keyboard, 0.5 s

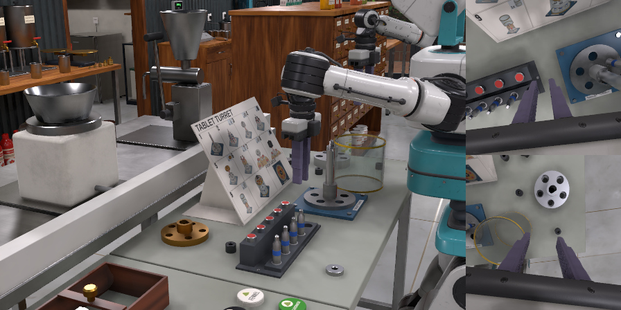R 420 365 1806, 0 100 0, 66 0 75, 54. L 172 489 1397, 0 100 1, 58 0 81, 23. Base. Camera 614, 0 29 96, 100 2 0

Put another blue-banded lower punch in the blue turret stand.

L> a10 f11 s102 q6
